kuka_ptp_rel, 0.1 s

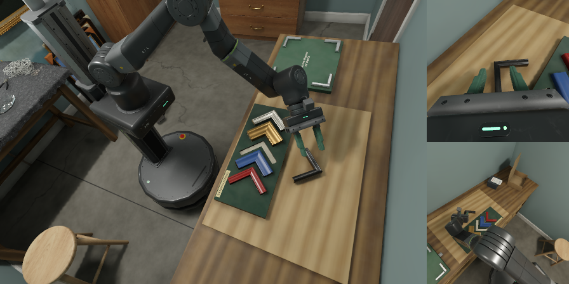R joints -19 67 70 -77 44 -59, 795 81 931, 58 -51 -63, -66 -75 1, 47. Torso joints 533. Base. Camera 833 -325 1599, -42 36 -83, 83 53 -19

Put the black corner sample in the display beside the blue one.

PTP_REL {A1 0.03, A2 0.14, A3 -0.40, A4 0.25, A5 0.04, A6 -0.37}
